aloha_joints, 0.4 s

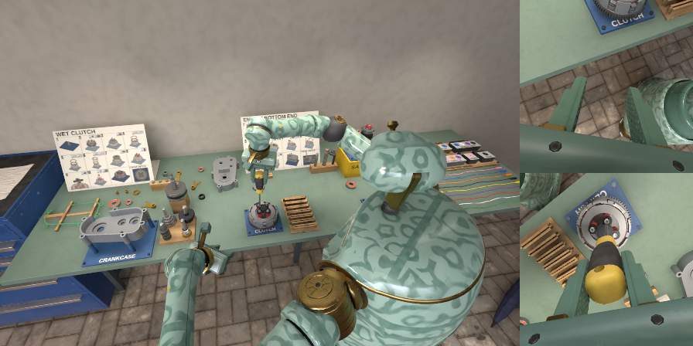R joints 114 3 -84 74 -122 126 84, 487 30 271, 1 -1 -100, 83 56 0, 32. L joints 67 89 -59 126 134 -66 -24, 403 274 174, 23 -63 -74, -94 -34 0, 42. Torso joints 304. Base. Camera 34 467 865, 54 -52 -67, -70 -71 -1
[1.172, 1.553, -1.033, 2.192, 2.339, -1.145, -0.421, 0.38, 1.995, 0.052, -1.473, 1.287, -2.121, 2.194, 1.474, 0.29, 0.304, 0.000, 0.000, 0.000]

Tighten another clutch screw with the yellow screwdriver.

[1.171, 1.553, -1.035, 2.191, 2.338, -1.144, -0.423, 0.38, 2.054, 0.052, -1.549, 1.277, -1.995, 2.105, 0.512, 0.20, 0.305, 0.000, 0.000, 0.000]
